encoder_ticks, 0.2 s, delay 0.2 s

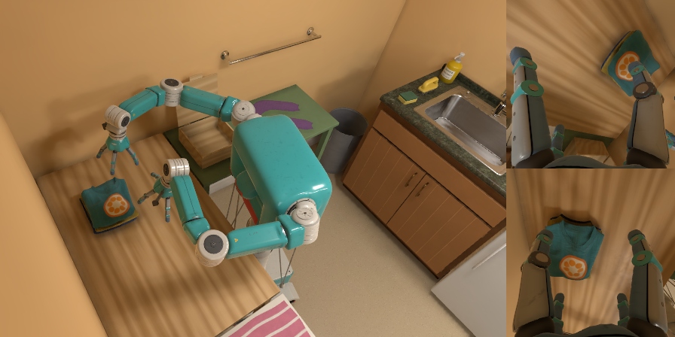R joints 80 58 -58 82 -93 94 65, 562 -290 212, 13 4 -99, -91 41 -10, 126, tips 0 -73 124, 73 0 123, 0 73 123, -73 0 123. L joints 91 20 -61 92 -105 90 92, 452 -60 215, 26 -20 -95, 96 10 24, 126, tips 0 73 123, 94 0 110, 0 -73 123, -96 0 108. Torso joints 398. Base. Camera 586 755 1374, -35 -56 -76, -92 38 14
2960,2705,1389,2984,993,3122,2788,126,0,-73,124,73,0,123,0,73,123,-73,0,123,3081,2280,1359,3097,852,3074,3094,126,0,73,123,94,0,110,0,-73,123,-96,0,108,398,0,0,2048

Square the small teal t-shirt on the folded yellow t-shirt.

2932,2777,1413,3145,1031,3136,2830,126,0,-73,124,72,0,124,0,73,123,-74,0,123,3073,2311,1370,3190,895,3124,3155,126,0,73,123,97,0,108,0,-73,123,-96,0,108,398,0,0,2048
